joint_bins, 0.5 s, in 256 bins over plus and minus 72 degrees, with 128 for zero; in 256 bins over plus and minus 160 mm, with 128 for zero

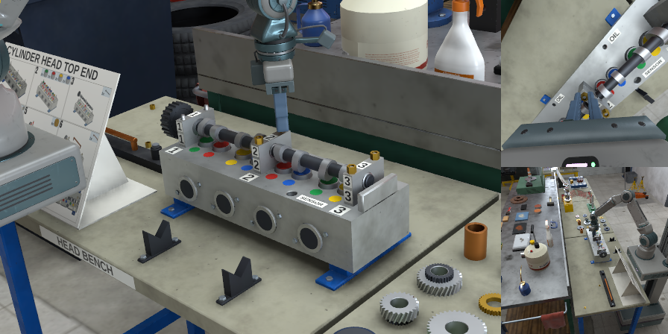R joints 66 39 31 101 -26 47 -159, 436 -360 188, 0 0 -100, -69 -73 0, 12. Torso joints 601. Base. Camera -470 -1262 712, 61 67 -43, 71 -70 -9

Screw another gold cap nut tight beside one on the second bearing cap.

117 124 113 128 141 125 180 19 128 128 128 128
